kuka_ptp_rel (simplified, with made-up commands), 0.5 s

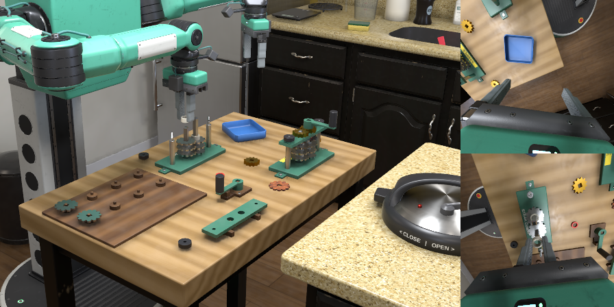R joints 94 23 -91 114 -87 89 0, 466 -16 129, 1 0 -100, 100 1 1, 21. L joints 107 72 -93 127 -78 96 -69, 436 330 203, 1 -1 -100, -82 58 -2, 110. Torso joints 620. Base. Camera 1488 -1197 699, -55 74 -40, 80 60 1

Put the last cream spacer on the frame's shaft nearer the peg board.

R: PTP_REL {A1 -0.81, A2 -0.46, A3 -2.07, A4 -0.18, A5 -1.64, A6 -1.91, A7 0.24}
R: GRIP(15.0)
L: PTP_REL {A1 0.06, A2 -0.03, A3 0.04, A4 -0.03, A5 0.07, A6 0.07, A7 0.01}
